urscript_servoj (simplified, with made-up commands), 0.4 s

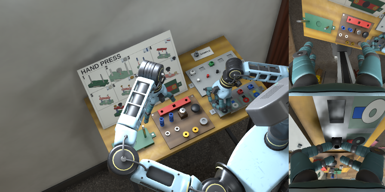R joints 23 46 -37 116 -117 83 59, 418 -145 10, 8 36 -93, -97 24 1, 15, tips 19 -16 109, 19 16 109, -19 14 108, -19 -14 108. L joints 106 36 -90 97 -76 97 -28, 466 120 244, 0 0 -100, 0 -100 0, 112, tips 19 66 131, 19 -66 131, -19 -66 131, -19 66 131. Torso joints 676. Base. Camera -139 514 1458, 47 -27 -84, -64 -77 -11
right: servoj([0.3937, 0.8069, -0.6478, 2.0258, -2.0465, 1.4421, 1.0331])
right: rq_move(220)
right: set_thumb([0.019, -0.016, 0.109])
right: set_index([0.019, 0.016, 0.109])
right: set_middle([-0.019, 0.014, 0.108])
right: set_ring([-0.019, -0.014, 0.108])
left: servoj([1.8561, 0.6278, -1.5761, 1.6994, -1.3205, 1.7002, -0.4820])
left: rq_move(0)
left: set_thumb([0.019, 0.066, 0.131])
left: set_index([0.019, -0.066, 0.131])
left: set_middle([-0.019, -0.066, 0.131])
left: set_ring([-0.019, 0.066, 0.131])
set_torso([0.676])
set_base([0.000, 0.000, 0.0000])

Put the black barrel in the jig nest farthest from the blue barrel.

right: servoj([0.3949, 0.8088, -0.6457, 2.0292, -2.0438, 1.4447, 1.0350])
right: rq_move(199)
right: set_thumb([0.019, -0.021, 0.109])
right: set_index([0.019, 0.021, 0.109])
right: set_middle([-0.019, 0.019, 0.108])
right: set_ring([-0.019, -0.020, 0.108])
set_base([0.000, 0.000, 0.0003])
